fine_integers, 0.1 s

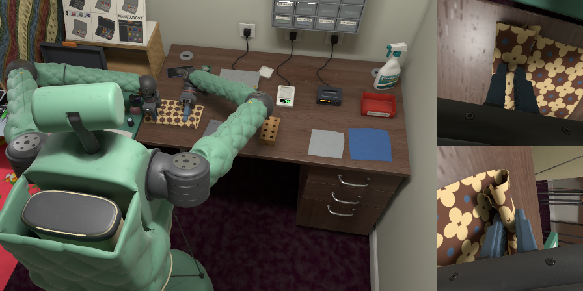R 693 -36 188, -83 0 -56, -56 0 83, 14. L 684 115 202, 0 0 -100, 100 0 0, 12. Base. Camera -483 -491 1673, 57 15 -81, 19 -98 -5
69321,-3560,18800,16319,-16327,-8690,1431,68362,11525,20220,22147,22239,19,1163,0,0,0

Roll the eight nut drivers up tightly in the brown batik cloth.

69317,-3562,18820,16323,-16320,-8705,1193,68286,11547,20056,22145,22240,20,1163,4,2,1
